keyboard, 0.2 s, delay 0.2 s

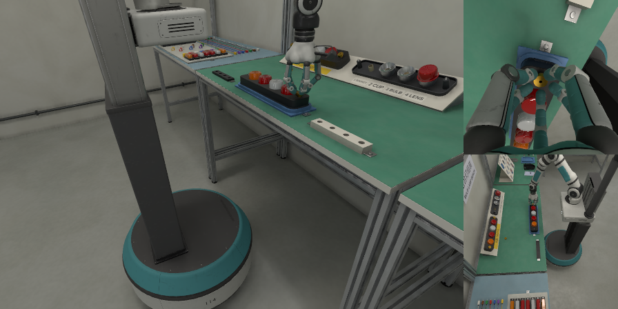R 212 287 848, 0 100 0, -97 0 23, 27, tips 0 -22 147, 20 -6 146, 13 18 147, -12 17 147, -21 -6 146. Base. Camera 1167, -3 53 85, 100 6 0

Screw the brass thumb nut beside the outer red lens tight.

> f4 e4 x4 thumb 0 3 -1 index -2 0 0 middle -2 -3 -1 ring 2 -2 0 little 1 0 0
